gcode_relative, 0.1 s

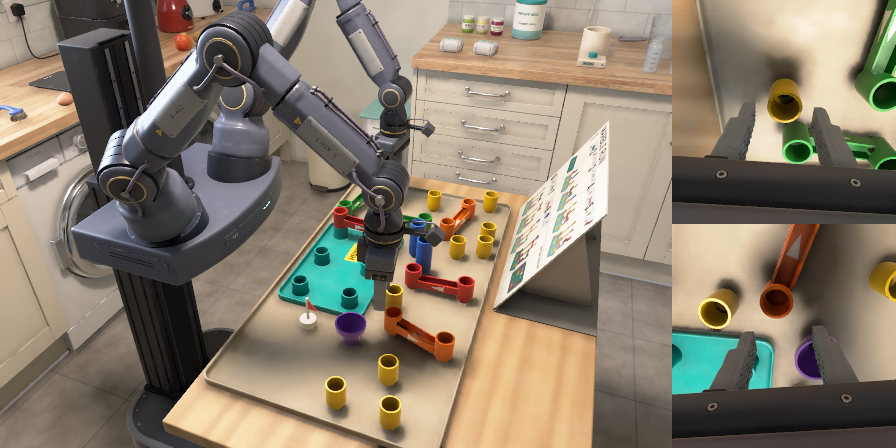R 538 -158 101, 0 0 -100, 18 -98 0, 49. L 407 309 81, 0 0 -100, -10 -100 0, 49. Base. Camera 772 -901 761, -33 77 -55, 92 39 -2

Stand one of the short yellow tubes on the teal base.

T1 G91 G1 X10.2 Y-23.3 Z-1.9 A0.1 B0.1 C0.8 S49.2
